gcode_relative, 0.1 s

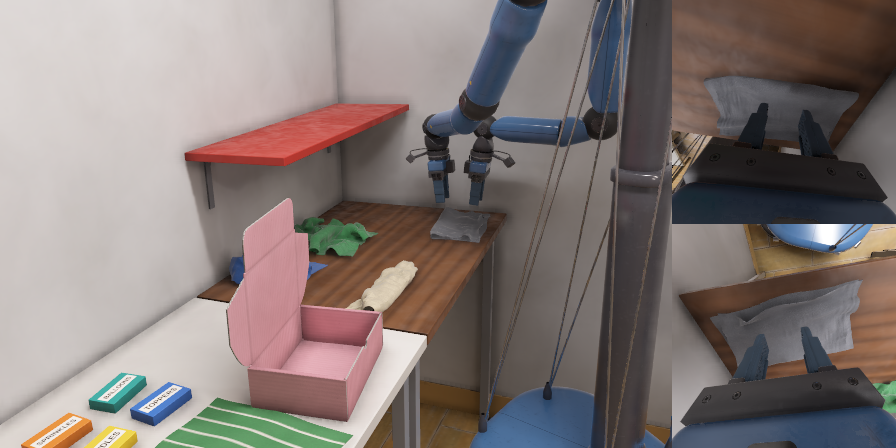R 401 -126 94, 10 4 -99, -35 94 0, 47. L 501 -91 94, -9 -4 -100, 34 -94 1, 44. Base. Camera -588 1535 642, 66 -69 -31, -73 -68 -5

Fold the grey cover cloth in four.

T1 G91 G1 X-0.1 Y0.1 Z-6.6
T2 G91 G1 X0.0 Y0.0 Z-6.6
